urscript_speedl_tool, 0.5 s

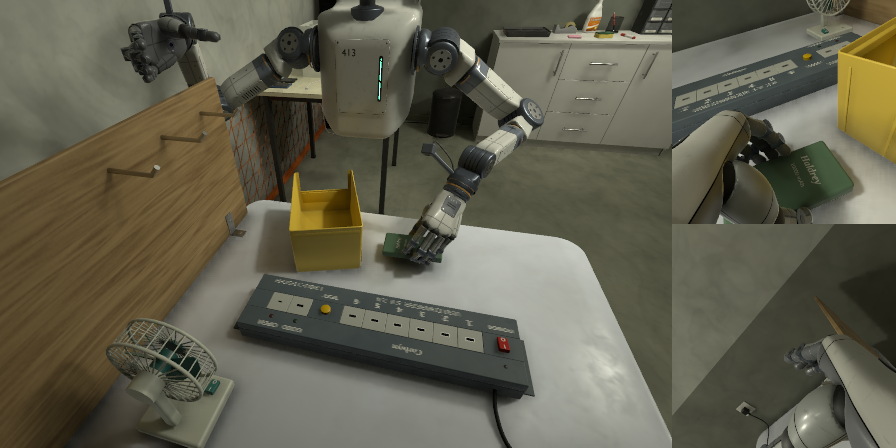R -243 86 564, 76 4 -65, -65 0 -76, 96, tips 15 -12 123, 21 106 124, 4 106 125, -13 107 122, -28 104 102. L 154 497 551, -46 88 8, 32 8 94, 57, tips 16 -10 125, 21 -80 125, 4 -85 125, -13 -84 122, -28 -89 109. Camera 1259, -2 62 78, 100 3 0

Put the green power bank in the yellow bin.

speedl(in_tool([0.000, 0.000, 0.000, 0.00, 0.00, 0.00]), a=5) # right
rq_move(0) # right
set_thumb([0.000, 0.000, 0.000]) # right
set_index([0.000, 0.000, 0.000]) # right
set_middle([0.000, 0.000, 0.000]) # right
set_ring([0.000, 0.000, 0.000]) # right
set_little([0.000, 0.000, 0.000]) # right
speedl(in_tool([0.137, -0.017, -0.170, -0.40, 0.00, 0.50]), a=5) # left
rq_move(141) # left
set_thumb([0.000, 0.000, 0.000]) # left
set_index([0.000, 0.000, 0.000]) # left
set_middle([0.000, 0.000, 0.000]) # left
set_ring([0.000, 0.000, 0.000]) # left
set_little([0.000, 0.000, 0.000]) # left
